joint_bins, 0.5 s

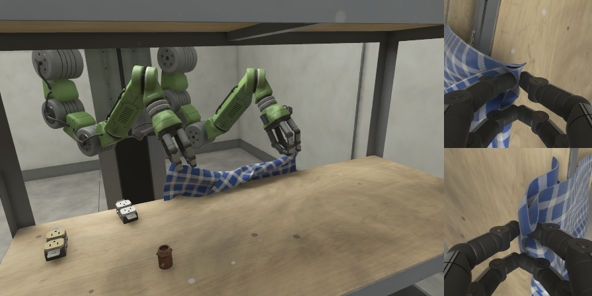R joints -39 -9 58 85 129 125 -8, 495 100 1041, 51 25 -83, -86 7 -50, 0, tips 18 -4 148, 18 12 148, -18 5 147, -18 -4 148. L joints 36 -12 45 105 55 -128 -151, 475 441 1024, 55 22 -80, 79 19 59, 0, tips 20 5 148, 18 -9 148, -18 -4 147, -18 5 147. Torso joints 724. Camera 1174 -61 1298, -89 34 -30, 37 93 -4

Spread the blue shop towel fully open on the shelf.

151 174 80 99 171 53 149 0 128 128 128 128 128 128 128 128 128 128 128 128 100 173 94 93 77 190 110 0 128 128 128 128 128 128 128 128 128 128 128 128 128
